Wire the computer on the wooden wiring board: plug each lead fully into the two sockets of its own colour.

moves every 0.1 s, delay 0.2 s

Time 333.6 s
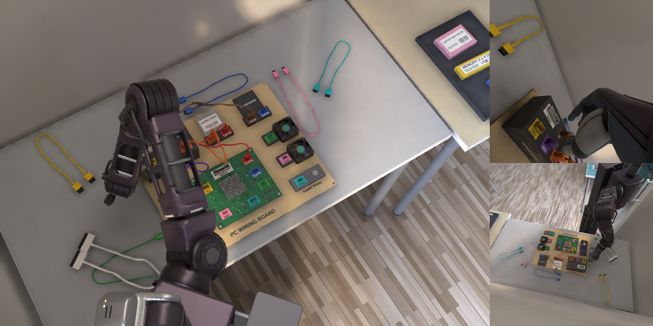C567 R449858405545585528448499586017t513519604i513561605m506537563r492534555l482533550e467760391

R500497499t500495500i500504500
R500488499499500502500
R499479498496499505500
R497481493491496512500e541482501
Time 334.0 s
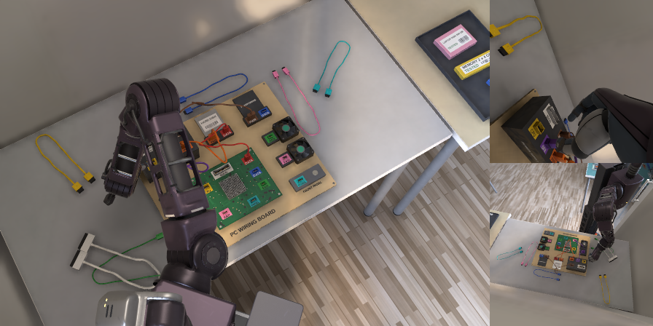C567 R449857405545585528448499586018t513518604i513561605m506537563r492534555l482533550e467759391

R494491487486493519500e552492505
R490497481484491522500e553502506
R484499476484490523500e547509505
R478500468484490523500
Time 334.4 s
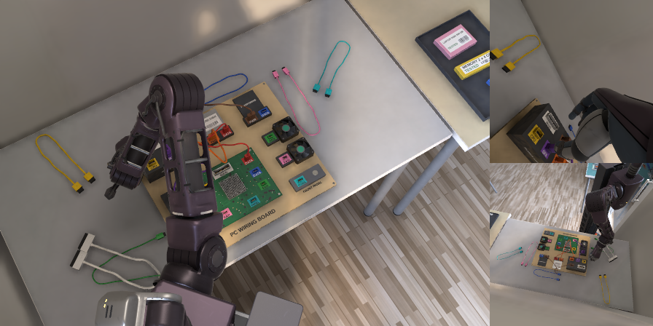C567 R447851403529594519444501583024t512514604i513564605m506537563r492534555l482533550e482754392

R474500463484489522500
R470500458486488520500
R469500456488488518500
R473501462491490513500e506538509
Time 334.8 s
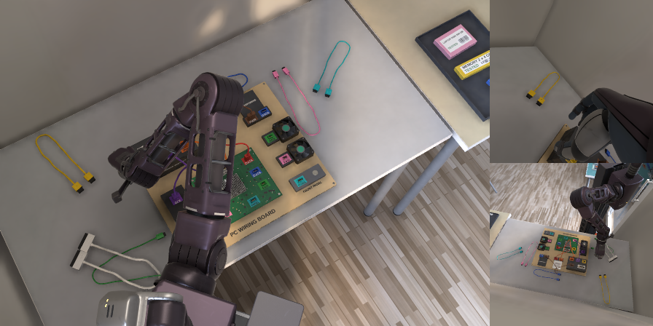C567 R438851390496600498432499573024t513514604i513564605m506537563r492534555l482533550e499760394

R479501472494492508500e502533506
R482501476496493506500e507541504
R484500479496495505500e521566499
R482500476496494504500e521595489
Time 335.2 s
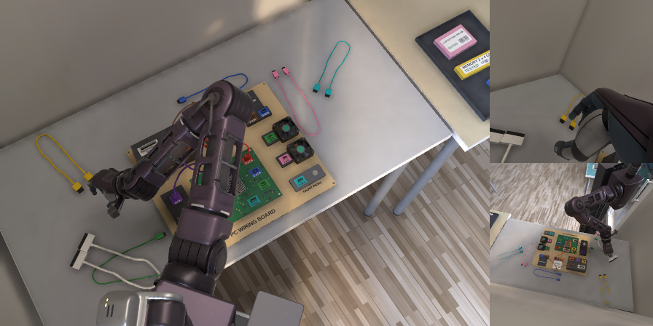C567 R427851374478596482422494563024t513514604i513564605m506537563r492534555l482533550e503776398

R475501467496491504500e501598483
R469504460497489503500
R467515458498488499500
R470528462498487496500
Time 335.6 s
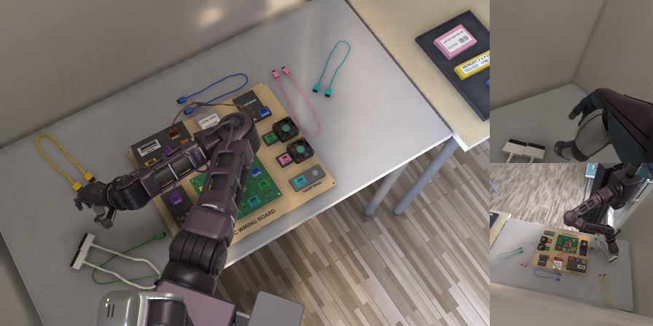C567 R419851364474593475417492556024t513514604i513564605m506537563r492534555l482533550e509809395

R479543473499490495500
R488553485500494496500
R496555493500497497500
R499551497500498498500
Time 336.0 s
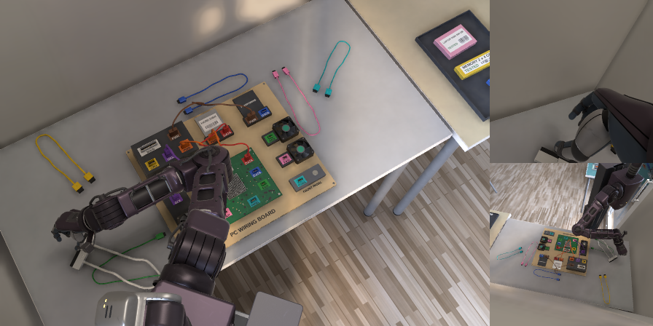C567 R407862349483593468409497541024t513514604i513564605m506537563r492534555l482533550e495832386

R500540498
R500530499
R500515499
hold
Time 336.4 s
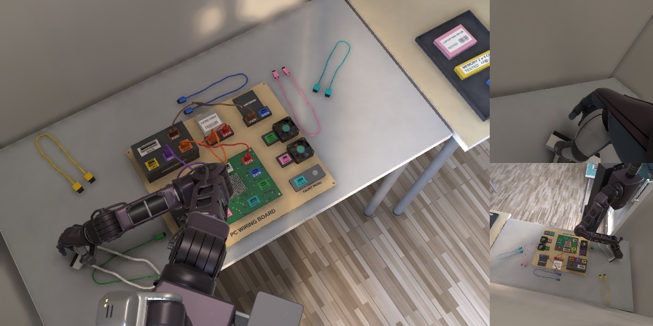C567 R406883347487594468407500538024t513514604i513564605m506537563r492534555l482533550e495840380

R500500500
hold
R500501499
R499508498
R498515497
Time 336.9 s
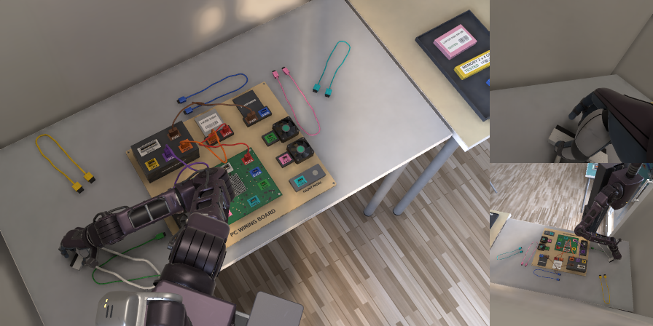C567 R406887347487594468407500538024t513514604i513564605m506537563r492534555l482533550e496842379

R499516498
R500512499
R500508499
hold
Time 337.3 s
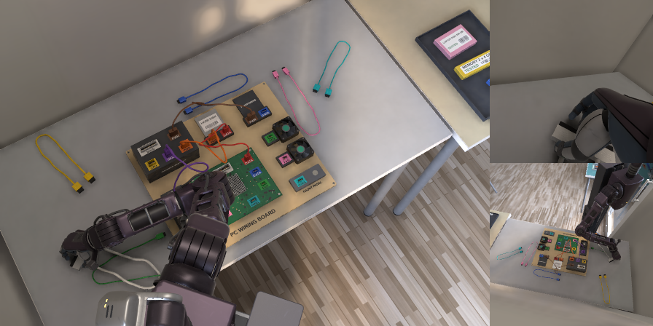C567 R406893346487594468407500538024t513514604i513564605m506537563r492534555l482533550e496844376

hold
R500500500t500501500i500499500
Rt500505500i500496500
hold
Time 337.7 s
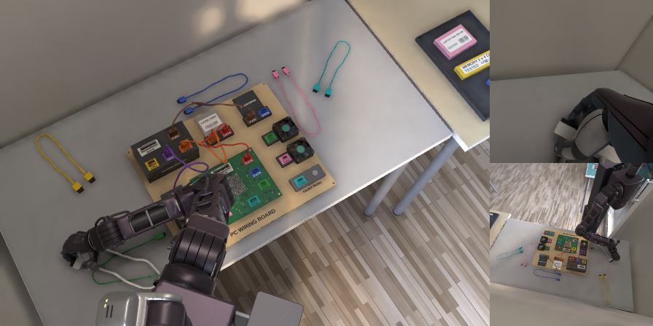C567 R406894346487594468407500538024t513514604i513564605m506537563r492534555l482533550e496844376

Rt500505500i500496500
Rt500504500i500496500
Rt499500500i500499500
Rt500505499i501495499m500500499r500500499l500500499
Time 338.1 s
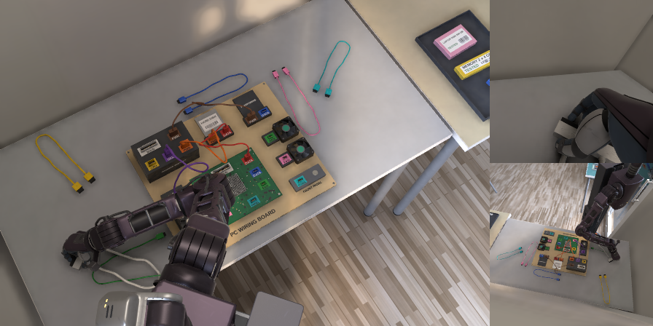C567 R406894347487594468407500538016t513519604i513560605m506537563r492534555l482533550e496844376

Rt500510498i501490498m500500497r500500498l500500498
Rt501512497i501488497r500500497
Rm500500497l501500498
Rm500500497r500500498l501501498
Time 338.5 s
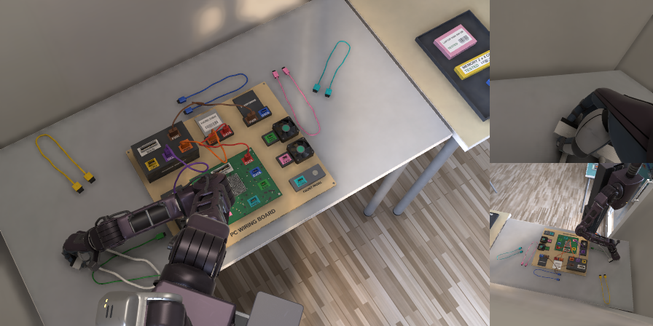C567 R406894347487594468407500538014t513521604i513558605m506537561r492534554l482533549e496844376

Rr500500498
Rm500500497r500500498l500500498
R499500497
R497500495t501511498m500500497r500500498l500500498
R495499492
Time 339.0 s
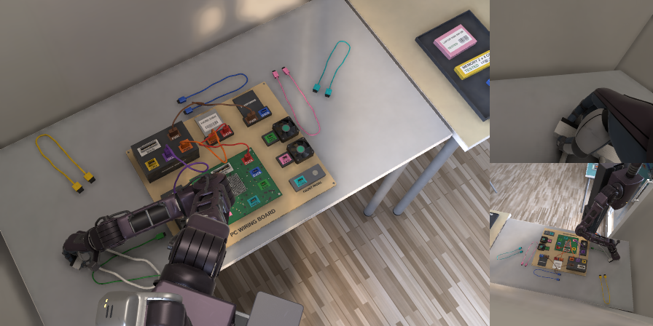C567 R406894346487594468407500538014t513521604i512558605m506537556r492533551l482533546e496844376

R494499490
R494499490i502488497m500501498r500501498l500501498
R496500492
R497500495
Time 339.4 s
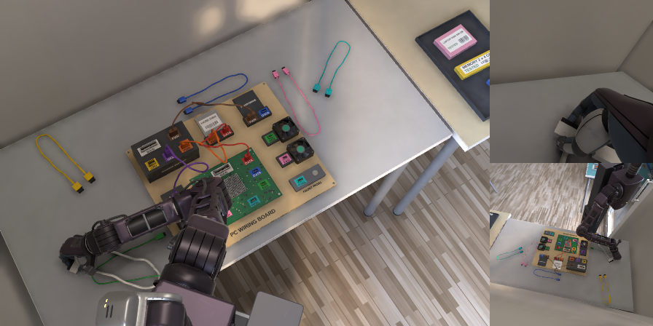C567 R404894343487594468407500538014t513521604i512558605m506537554r492534549l482534544e494847374

hold
Rt501512497r499501499l500501500
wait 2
Rt500510498i501491498m500500501r500500501
Rt500503499i500498499m500499504l501498502
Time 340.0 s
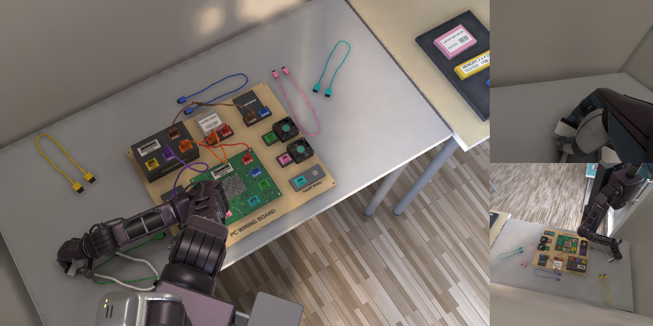C567 R403894342487594468407500538014t513521604i513558605m506538553r491535547l482535543e493847373

Rt500495500i500505500m500499507r500499504l500499504
Rt500493500i500506500r500499507l501498506
Rt500493500i500507501m500500505
Rt500496500i500504500m500500504
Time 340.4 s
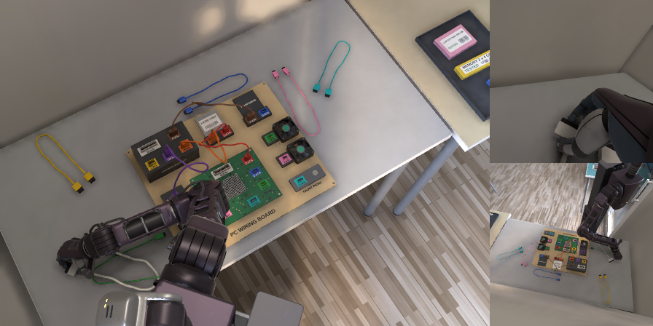C567 R403894342487594468407500538019t512517604i513561605m506537559r491534551l482534547e493847373

Ri500501500r500500502l500500502
Rl500500501
hold
hold
R500497499
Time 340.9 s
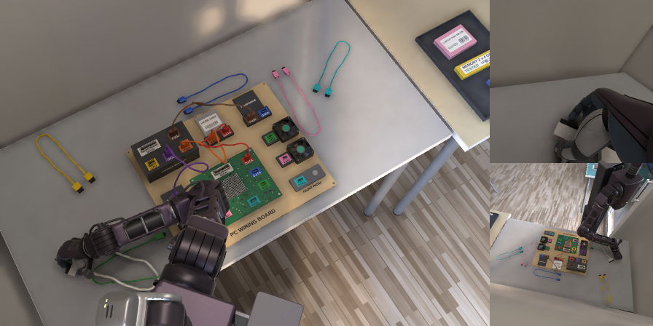C567 R403894342487594468407500538025t512513604i513565605m506537563r491534555l482533550e493847373

R500492499
R500482499
R500472499
R500475499
hold
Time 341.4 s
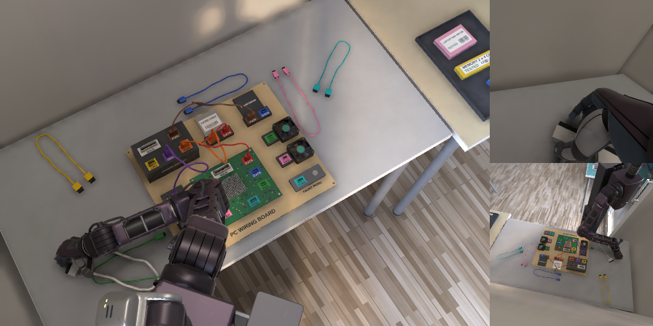C567 R403890342487594468408500538025t512513604i513565605m506537563r491534555l482533550e493846374

R500497499
hold
Rt500499500i500502500
R500493499501499501500t500491500i500510500
R500482499501498503500
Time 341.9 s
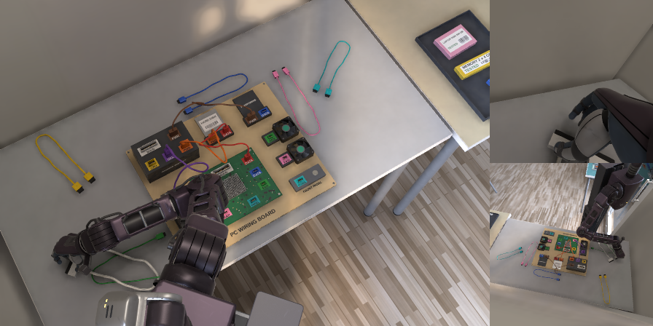C567 R403884342487594468407500538025t512513604i513565605m506537563r491534555l482533550e492845376

R500480499503494509500
R502489499506488516500
R503497499510485521500
R504500499512485522500
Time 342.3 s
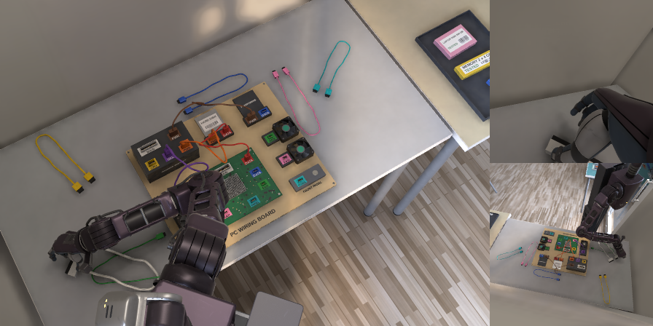C567 R403878342483594469406494534037t512506604i513574605m506537563r491534555l482533550e494843378

R504500498514486521500
R503501498516487520500
R503501498518487518500
R504501498520487517500
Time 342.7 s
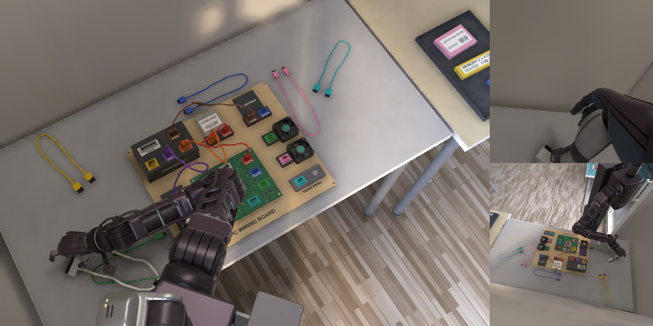C567 R404878342461589479408462510039t512504604i513575605m506537563r491534555l482533550e503841378

R503501498521488515500
R503501497522489513500
R503501498523490511500
R502501498525489509500
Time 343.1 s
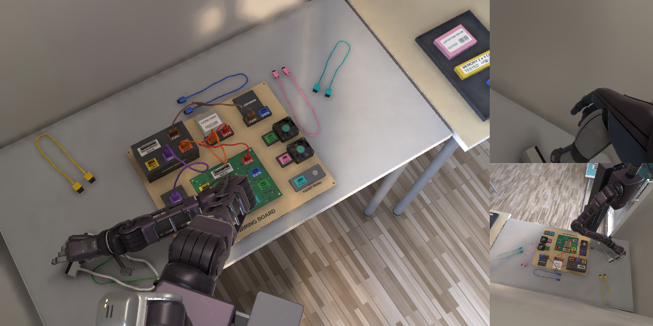C567 R405878342440580496423441476039t512504604i513575605m506537563r491534555l482533550e510843373

R502501498526489506500
R502501499526488504500
R501501499526488502500
R501500498526487500500
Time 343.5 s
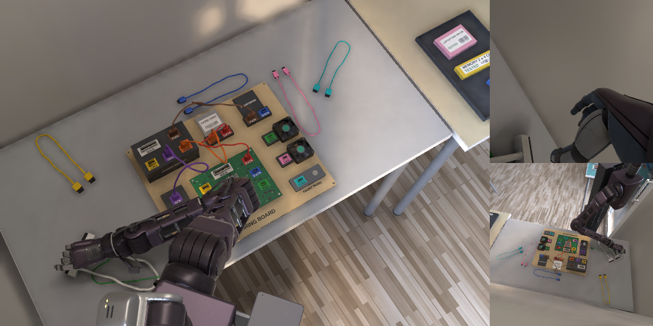C567 R406878342431572511435445448039t512504604i513575605m506537563r491534555l482533550e511843374

R501501498525487498500
R501501499525487496500
R500503500524487495500
R501506500522487494500
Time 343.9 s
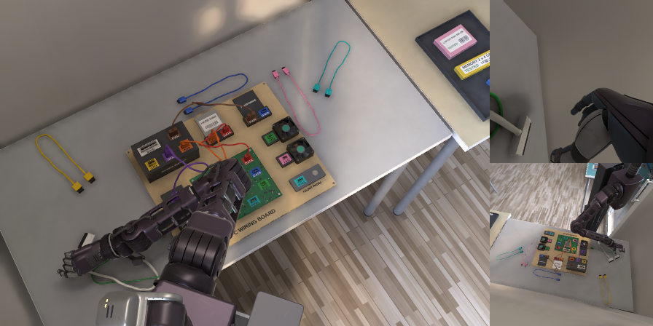C567 R406878342427563525449473418039t512504604i513575605m506537563r491534555l482533550e501832386

R501513500516490495500
R501520499
R500518498501499498500
R500509498500500499500
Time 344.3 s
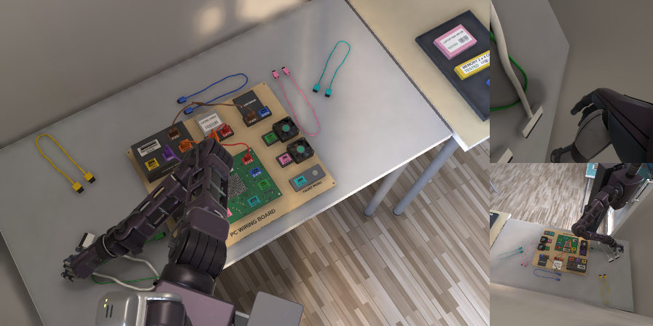C567 R407881343426561530461499408039t512504604i513575605m506537563r491534555l482533550e494826390

hold
hold
R501501499
R502505499500498500500
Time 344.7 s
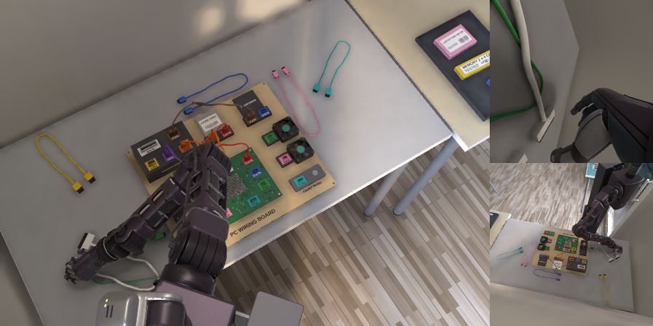C567 R407885342427561530462500407039t512504604i513575605m506537563r491534555l482533550e493829389

R504510499500497500500
R505516499500495500500
R504519499500495500500
R502517499500496500500
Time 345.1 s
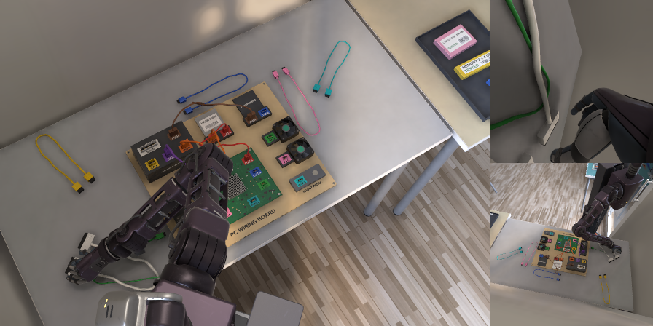C567 R408889342426561527466500406039t512504604i513575605m506537563r491534555l482533550e494830388

R501512499
R499506500
R496502501
R495500500
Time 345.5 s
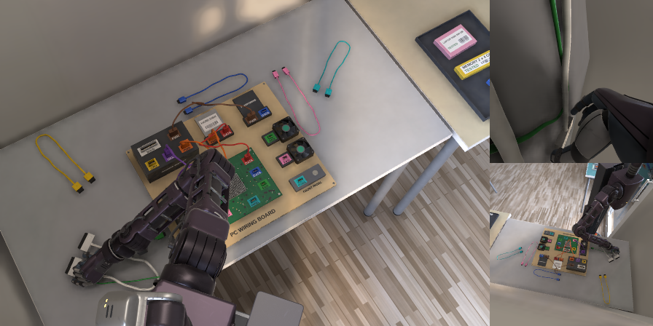C567 R409895342425561524469500405039t512504604i513575605m506537563r491534555l482533550e495833386

R495500500
hold
R499500500
hold
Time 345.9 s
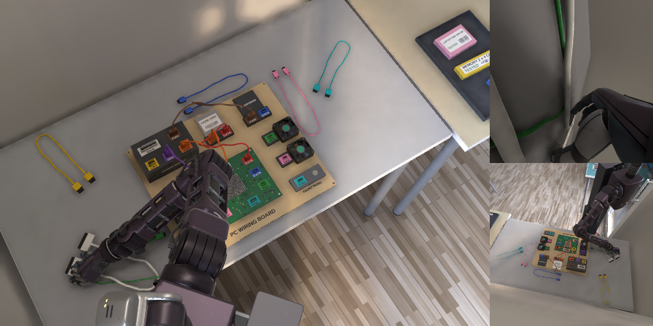C567 R407895343425561524469500405039t512504604i513575605m506537563r491534555l482533550e494833386

hold
Rt500506500i500494500
hold
Ri500494500
Rt500504500i500494500
Ri500496500
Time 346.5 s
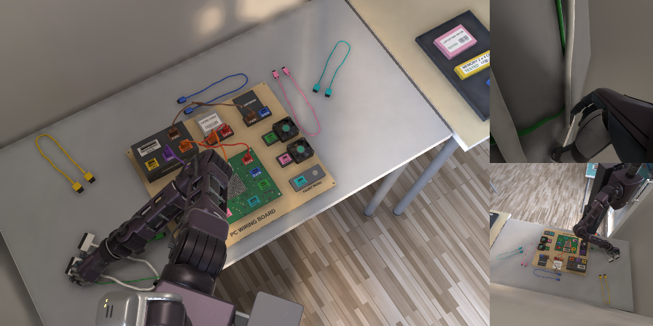C567 R407895343425561524469500405033t512508604i513570605m506537563r491534556l482533550e494833386

Rt501511499i501488499m500500498r500500498l500500498
Rt502520497i502481497m500500497
Rt502521497i502479497r500500497l501500498
R499499499t501523496i502478496m500500497l501501498
R499496499m500500497r500500498
R500491499r500500498l500500498
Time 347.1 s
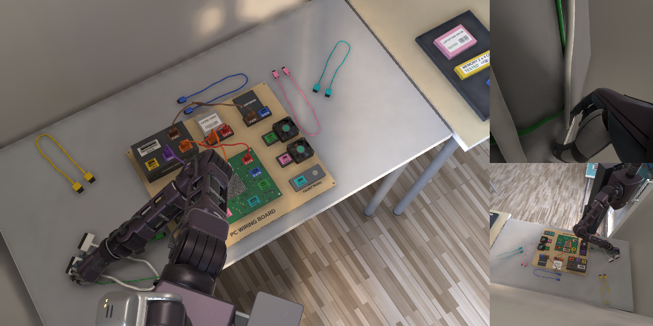C567 R407895343425561524469500405029t512510604i513567605m506537560r491534553l482533548e494833386

R500486499t502523496m500500497r500500498l500500498
R500488499
R500494499m500500498r500500498l500501498
R499498499m500500498r500501498
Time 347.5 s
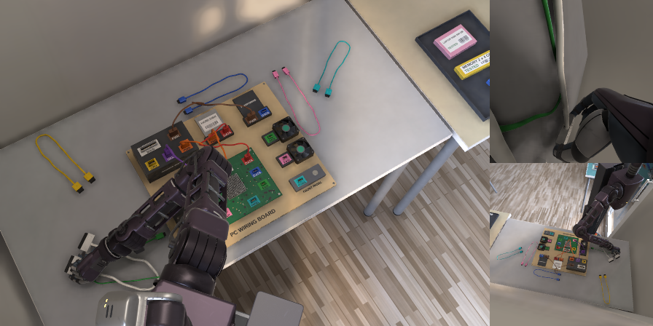C567 R407891343425561524469500405029t512510604i512567605m506537556r492534551l482533546e493830388

hold
hold
R499488499m500501498r500501498l500501499
R499475499
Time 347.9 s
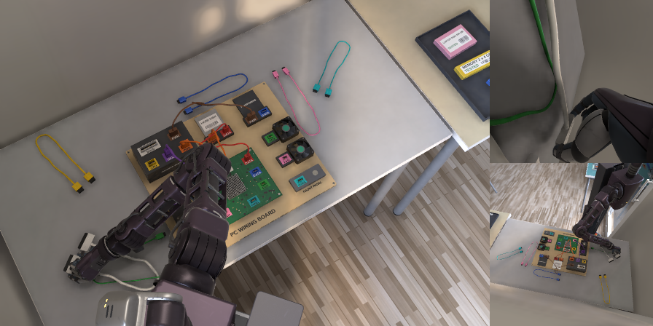C567 R407890343425561524469500405029t512510604i512567605m506537554r492535549l482534544e493829388

R498463500
R497457501
R495453501
R494452501
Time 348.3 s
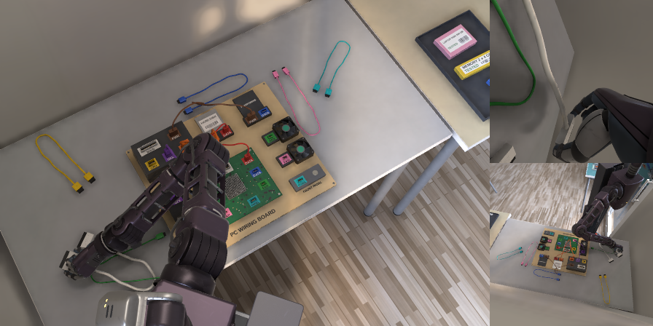C567 R406879343425561524469500405029t512510604i512567605m506538552r492535547l482535543e492823392

R492452501
R491454501
R490456502
R491461502
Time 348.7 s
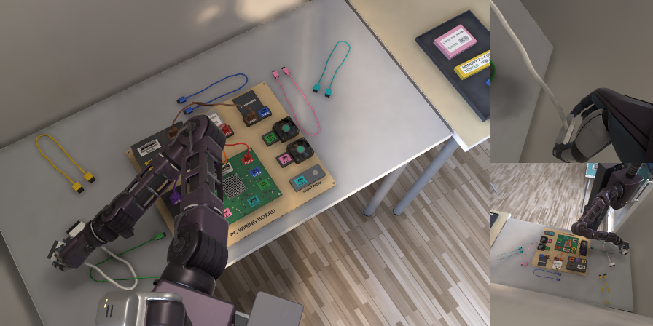C567 R403857344425561524469500405029t512510604i512567605m506538552r492535547l482535543e489808398

R492468502
R493477501
R496487500
hold
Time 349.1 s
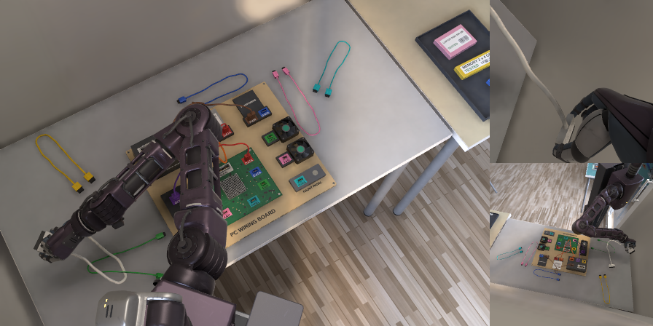C567 R400843345425561524469500405029t512510604i512567605m506538552r492535547l482535543e487801399

hold
hold
hold
hold
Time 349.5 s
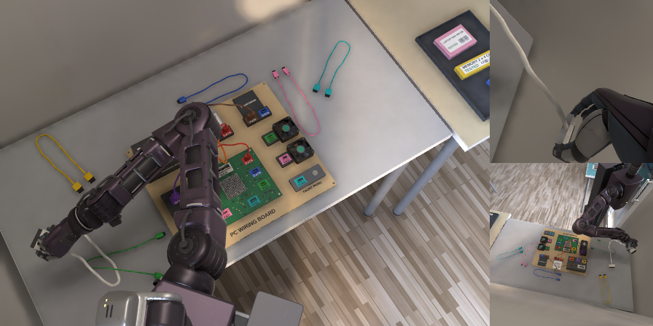C567 R399842345425561524469500405029t512510604i512567605m506538552r492535547l482535543e487800399

hold
hold
Rt501523496r500501500 B497495500
B492484500
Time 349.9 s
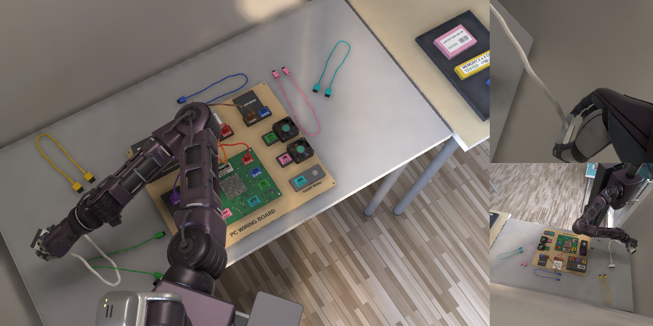C567 R399842345425561524469500405029t512510604i512567605m506538552r492535547l482535543e487800399

B487472499
B482461499
R503500503 B477453499
B474448499
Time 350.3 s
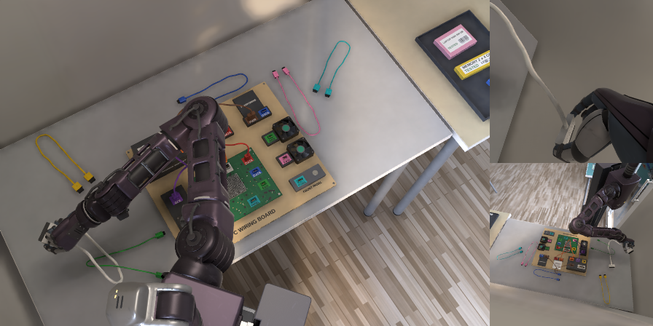C567 R407842353425561525469500405029t512511605i512567605m506538552r492536547l482535543e496800408

B474446498
B474445498
B475450499
B478455499
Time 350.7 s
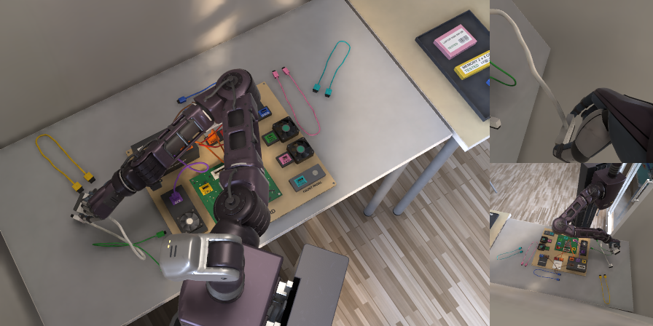C567 R424842370425561525469500405029t512511605i512567605m506538552r492536547l482535543e510800421

B482464499
B487474499
B493486500
hold
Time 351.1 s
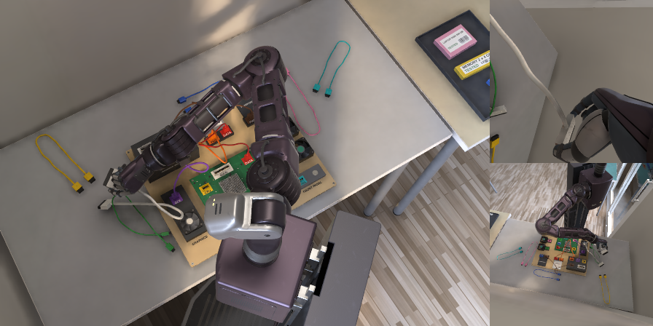C567 R439842385425561525469500405029t512511605i512567605m506538552r492536547l482535543e525800437

hold
hold
hold
hold
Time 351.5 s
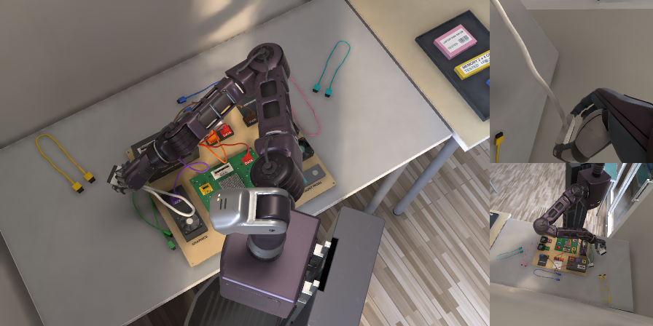C567 R439842386425561525469500405029t512511605i512567605m506538552r492536547l482535543e528801440

hold
hold
hold
hold
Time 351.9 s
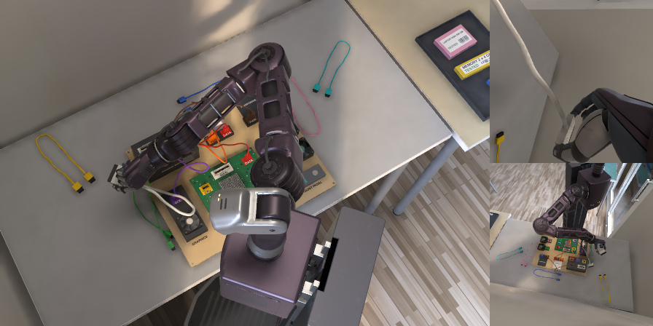C567 R440842386425561525469500405029t512511605i512567605m506538552r492536547l482535543e528800440

hold
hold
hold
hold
